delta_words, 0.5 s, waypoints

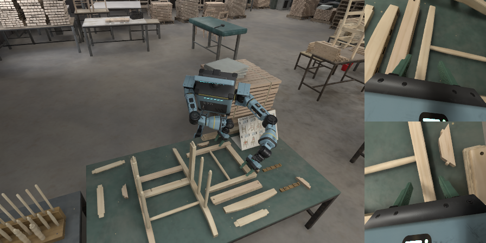R 341 1259 1335, -40 90 -16, -36 1 93, 67. L 487 1219 984, -64 73 -25, -36 1 93, 68. Base. Camera 1917, 1 61 79, 100 -1 0

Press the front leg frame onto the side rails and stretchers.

R left 11 up 14 near 6 open 1 L left 13 down 32 near 5 tipaway 1 B500500500
